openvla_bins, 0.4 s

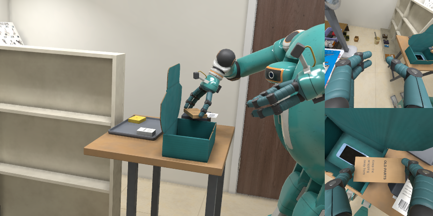R 128 7 1427, -51 86 6, -31 -24 92, 110, tips 0 -64 146, 12 59 148, -12 67 147. L 202 -10 770, -81 36 46, 35 -34 87, 32, tips 0 25 146, 12 -24 147, -12 -24 147. Base. Camera 447, 5 -97 -23

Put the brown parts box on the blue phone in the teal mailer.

111 150 62 131 156 132 192 128 128 128 128 128 128 128 128 128 128 128 128 128 128 128 64 128 128 128 128 128 128 128 128 128 128 128 128
